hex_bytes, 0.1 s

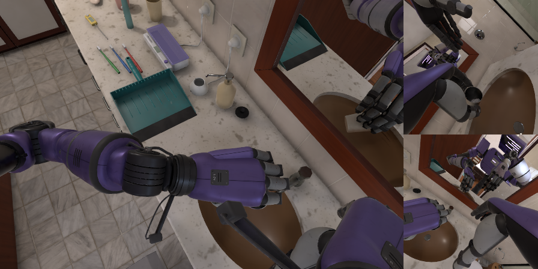R 223 490 35, 0 100 0, 86 0 52, 168, tips 26 -19 216, 37 182 218, 7 183 219, -22 184 213, -49 181 180. L 176 686 184, 49 86 17, -87 47 12, 61, tips 27 -39 217, 37 -126 220, 7 -126 219, -22 -121 213, -48 -124 191. Camera 780, 3 88 47, 100 -4 0

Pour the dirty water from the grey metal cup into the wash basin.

8008008008008008000008008008008008008008008008008008008008008008008077FC80481979F855B92800800800800800800800800800800800800800800800
